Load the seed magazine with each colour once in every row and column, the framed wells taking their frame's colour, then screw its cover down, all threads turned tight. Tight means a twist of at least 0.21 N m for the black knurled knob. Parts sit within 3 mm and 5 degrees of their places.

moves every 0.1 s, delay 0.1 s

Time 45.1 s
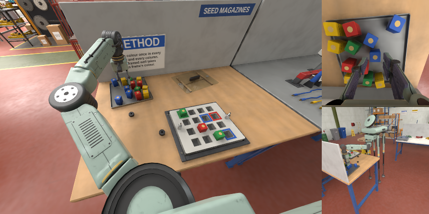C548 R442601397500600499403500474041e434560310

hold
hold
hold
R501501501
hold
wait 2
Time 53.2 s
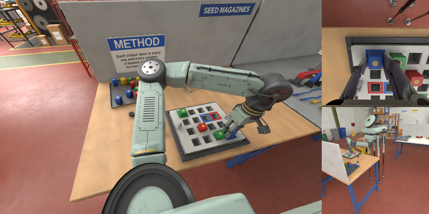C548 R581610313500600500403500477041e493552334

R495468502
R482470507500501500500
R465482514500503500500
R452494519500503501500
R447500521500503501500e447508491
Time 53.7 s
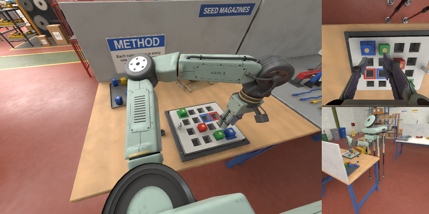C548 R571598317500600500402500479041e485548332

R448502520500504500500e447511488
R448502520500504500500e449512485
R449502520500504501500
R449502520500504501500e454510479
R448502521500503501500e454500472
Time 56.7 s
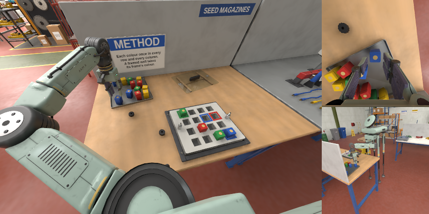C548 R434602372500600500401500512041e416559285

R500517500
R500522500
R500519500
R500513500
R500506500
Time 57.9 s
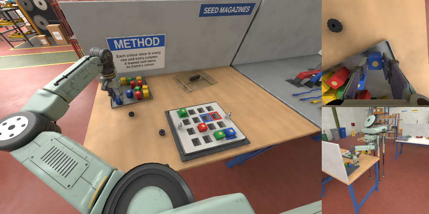C548 R434611372500600500401500512034e415564285

hold
R500500500500500500493
R500496500500500500504
R500491500
R500480500e502489499
R500468500e504483500
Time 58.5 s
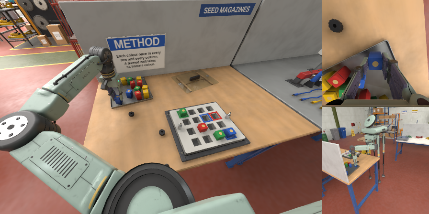C548 R434610372500600500401500512033e415563285

R502458500e507477503
R505454498e508476502
R515462492500499500500
R531478483500497500500
R543493477500495500500
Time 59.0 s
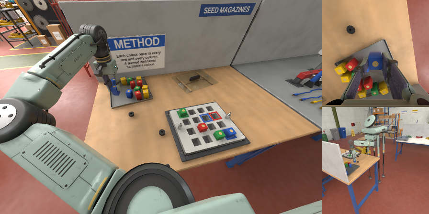C548 R436591371500600500401500512033e418552285

R549499474500494500500e498493491
R548500474499494499500e500491494
R549501474499495499500e502491497
R548501475499495499500e503493500
R550501474500495499500e504491501
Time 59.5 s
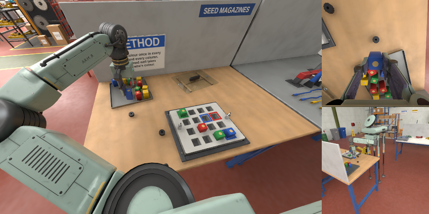C548 R461588357499600500400499502033e418548281

R549500474500495499500
R548500474499494499500
R549501475499494499500
R549501475500495499500
R548500475500495499500e512498520
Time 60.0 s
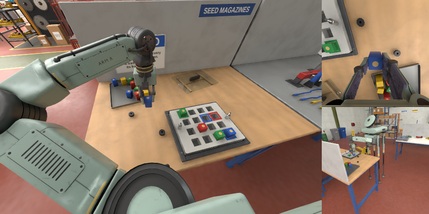C548 R485588345499600500400499493033e421543284

R549500474499495499500e515497524
R549500474499495499500e519500529
R550500474500494500500e522499531
R549501475500494499500e525502534
R548502475500495499500e528501534
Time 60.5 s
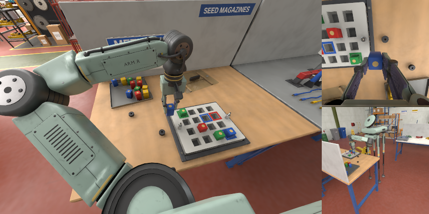C548 R510588331499600500401499483033e430540297

R544507477499496499500e529504533
R540515479e530510533
R529517485e523510525
R519513490
R510507495
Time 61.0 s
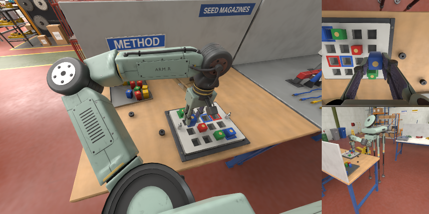C548 R533592319499600500403499476033e445543313

R504503498
hold
hold
hold
R500504500
R500511501
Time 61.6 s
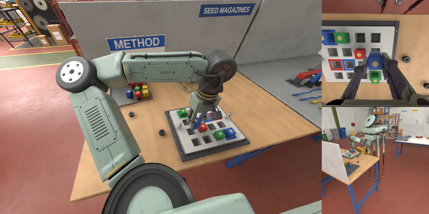C548 R537595317500600499403500476033e447543315

R500520501
R500525500
R500525500501500500500
R500521500
R500517500
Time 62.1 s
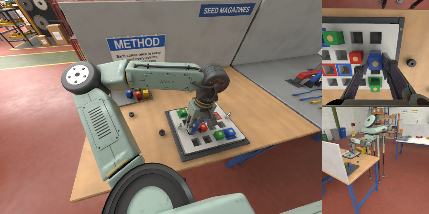C548 R537606317500600500403500476033e447547317

R500513500
R500506500
hold
hold
R500500500500500500510
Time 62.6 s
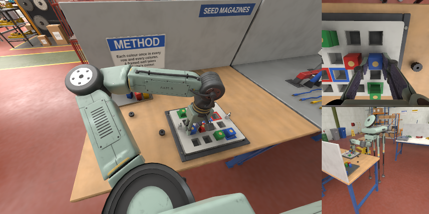C548 R537611317500600500403500476033e447550318

R500500500500500500508
hold
hold
R500497501
R500491500
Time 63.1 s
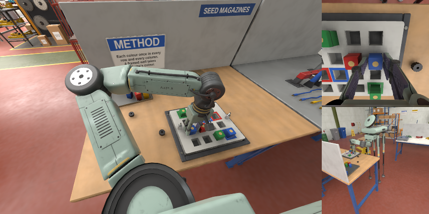C548 R537611317500600500403500477041e447550318

R500480500
R500468500e500485493
R493466506500498500500
R481472515500494500500
R469483524499489500500
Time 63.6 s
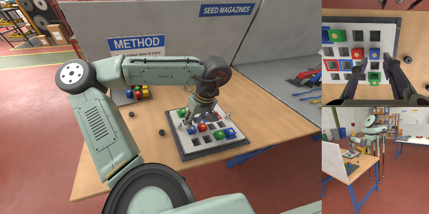C548 R535598319500600501403500474041e446544315

R462495530499486500500
R459502532500485500500
R458504532500485501500e476506478
R458504533500485501500e479505479
R458504534501485501500e482505481
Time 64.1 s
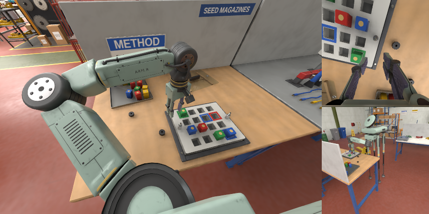C548 R514596335500600499413500450041e432548304

R457504533501485500500e485506483
R457504533500485500500
R457503533500485501500
R458503533501485501500
R459503533501485501500
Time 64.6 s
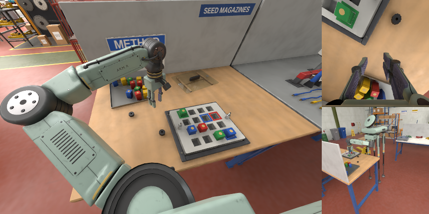C548 R492598352500600499430499429041e424552296

R458504533501484501500e497501496
R458504534501484501500e499500498
R458503534501485500500e501501502
R459503533500486500500e502502504
R459503533500485501500
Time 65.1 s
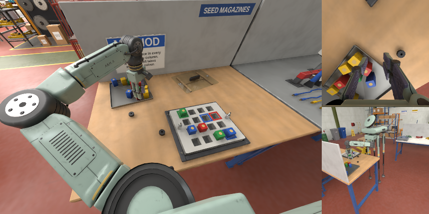C548 R469600370501600499453500412041e423553294

R460504532501485501500
R464503529501487501500
R471503524501490501500
R482501517501493501500
R491501510
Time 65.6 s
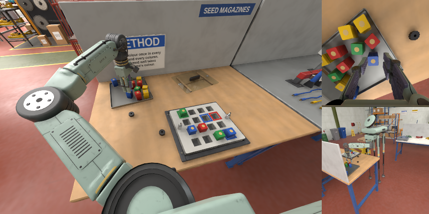C548 R450601385500600499475499403041e426556299

R497500504
hold
hold
R501504500500499500500
R500510501e499501499
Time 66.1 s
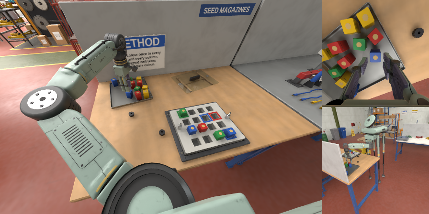C548 R449601386500600499476499403041e426556301

R500517501
R500521500
R500520500
R500513500
R500505500
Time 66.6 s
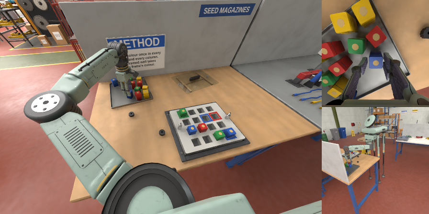C548 R449610387500600499477499403041e425560300

hold
hold
R500500500501500500484
hold
hold
hold
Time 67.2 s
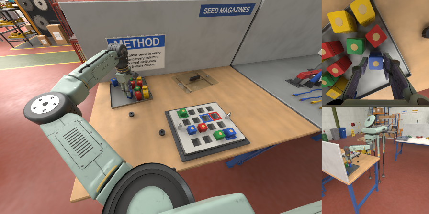C548 R448611387500600500477500403038e425561300

hold
hold
R501497500500500500491
R500491500
R500479500
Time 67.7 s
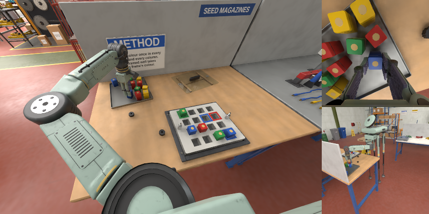C548 R449611387500600500477500403033e425560300

R500466500e507482503
R507461497499502500500e508478501
R519466492499506500500e506483499
R532478487500510500500e503488498
R543491483500514500500e501494498
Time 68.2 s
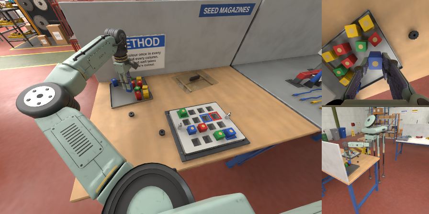C548 R452595385500600500473500404033e427552300

R549500480500516500500e501498500
R552502479499518499500e503500504
R553502478499518499500e505500506
R552501479499517499500e507500509
R551501479500517500500e509499511
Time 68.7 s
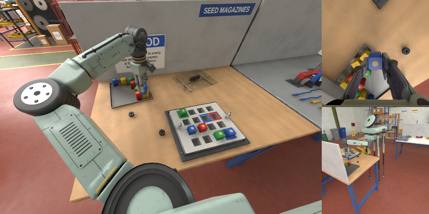C548 R478593375499600500446500416033e429550301

R551501479500517500500e511500513
R553502479500517499500e515499516
R553501479499517499500e517498517
R552501479499517499500e520498519
R552501479500517500500e523499520
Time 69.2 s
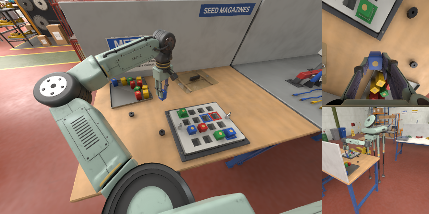C548 R502594364500600500425500434033e436549308

R551501479500517500500e525500521
R552501479500518499500e528498521
R549501481500516499500
R546501481500515500500
R536501485500512500500
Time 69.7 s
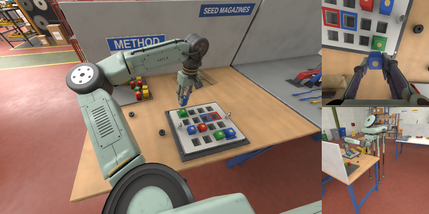C548 R533595352500600500407500464033e450548319

R524501490499508499500
R513500495499504499500
R505500498500502499500
R501500500
hold
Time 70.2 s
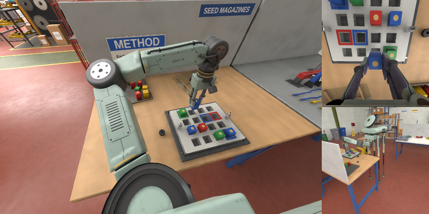C548 R544595347500600500403500476033e458549324

hold
R500504500
R500510500
R499520501e498506501
R499526501
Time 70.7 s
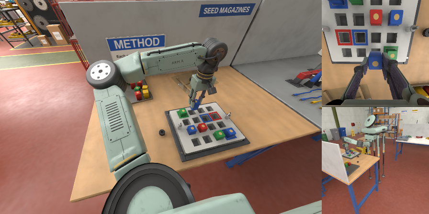C548 R544597347500600500403500476033e458550324

R500526501
R500522500
R500516500
R500512500500500500500
R500506500
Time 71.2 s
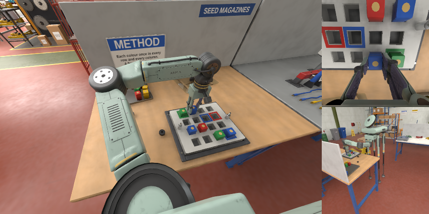C548 R544609348500600500403500477033e457555326

hold
hold
R500500500500500500510
R500500500500500500508
hold
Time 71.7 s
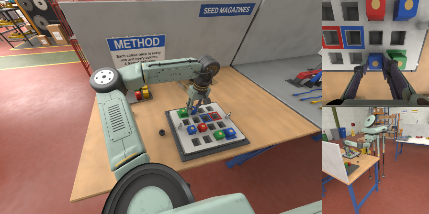C548 R544611347500600500403500477034e457556326

hold
R500497500
R500492500
R499482501
R497470503e501484495
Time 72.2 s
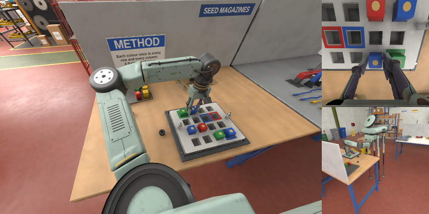C548 R544609347500600500403500477041e457555326

R489469511e497484493
R475480523502501500500
R465493532503502500500
R461500536503503501500
R460502536503502501500e482505490
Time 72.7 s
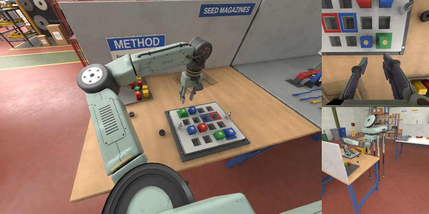C548 R533598358500600503402501479041e452551322

R461502536503502501500e483504490
R460502537503502501500e486505492
R461502536503502501500e488505493
R460502536503502501500e490505494
R460502537503502501500e492505495
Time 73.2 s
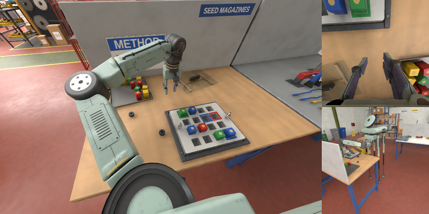C548 R514599375499600507402500482041e444554317

R462502536503502501500e494504496
R461502537504502501500
R460502536504502501500
R460502536503502501500
R461502536503502500500e504503505
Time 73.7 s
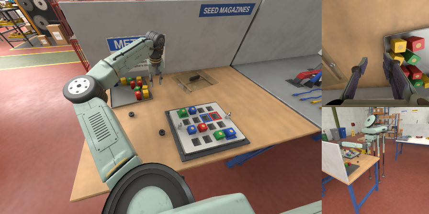C548 R490600397498599512401500486041e441557316

R462502537504502501500e505502504
R461501537504502501500e508502506
R462502536504502501500e512504511
R464502535e516504511
R468501532503502501500e519503512
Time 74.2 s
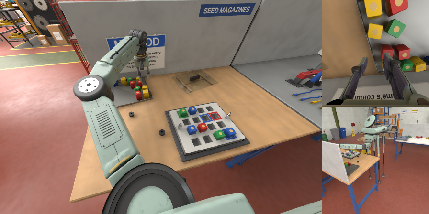C548 R471601414499599517401500490041e445559320

R474501526503502501500e518502511
R482501518
R491500510502500501500
R498500504
hold
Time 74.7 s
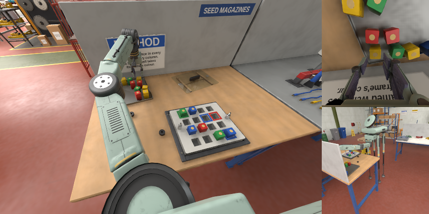C548 R459601426498598520400500492041e454560325

hold
hold
R501504500
R501509500500499500500
R500517499
R500522499500499500500
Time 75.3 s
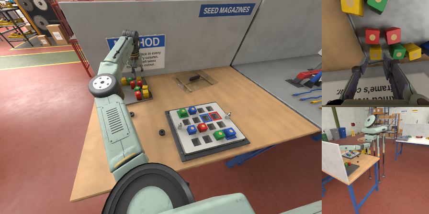C548 R459603426498598521400499491041e453561325

R500519500
R500513500
R501506500
hold
hold
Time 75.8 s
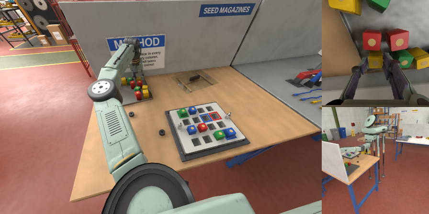C548 R459611426497598521400499490041e450566324

R500500500
R500500500500500500486
hold
hold
hold
R500499500
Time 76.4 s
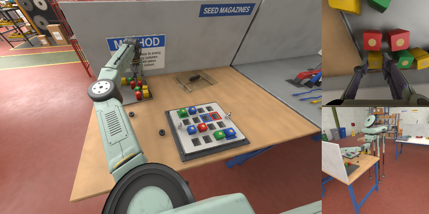C548 R460611426497598521400499490033e450566325

R500493500500500499493
R500485500500500499504
R500471500
R502460499e512477502
R514462491500499501500e503477497
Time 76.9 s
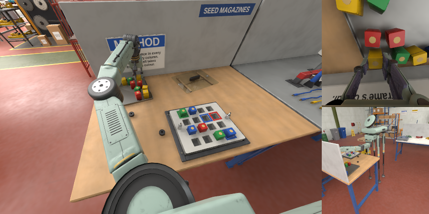C548 R459607426498598521400500490033e452563325

R528473482e490485490
R540486474500499500500e482491487
R546496470499498499500e484495488
R548501469e489497492
R550502468499498500500e493497494
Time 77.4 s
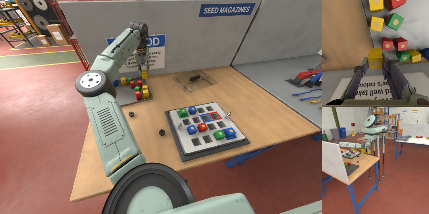C548 R475593416497598521401500488033e448555320

R550502468e497497497
R549502469499498499500e501498500
R548501470e504495501
R550501469499499499500
R549501469500498500500
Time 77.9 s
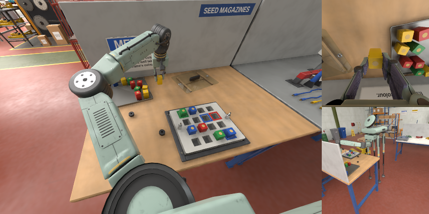C548 R501594399497598521401500485033e447553319

R548501469500498500500
R549501469e516494508
R549501469499498499500e520493509
R549501469e523493510
R549501469499498500500e526494511
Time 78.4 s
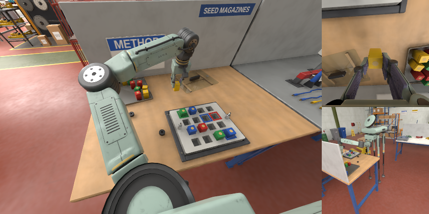C548 R526594383496598521402500482033e454550323

R549501469e528494511
R548502469500499500500e530494510
R548501470500498499500e532495510
R549500470e535494509
R545500472500499500500
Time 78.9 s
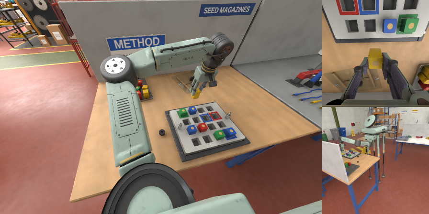C548 R550595368495598520402499479033e470547328

R540501474500499500500
R529501481
R518500489
R508500495
hold
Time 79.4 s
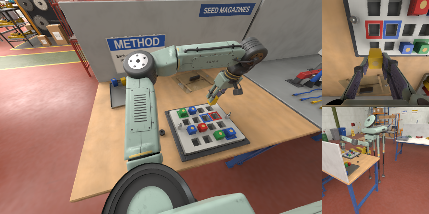C548 R570595355495598520403499477033e485545331

R500500500
hold
R500500500500499500500
R500505500
R500511500
R500519500e498506502
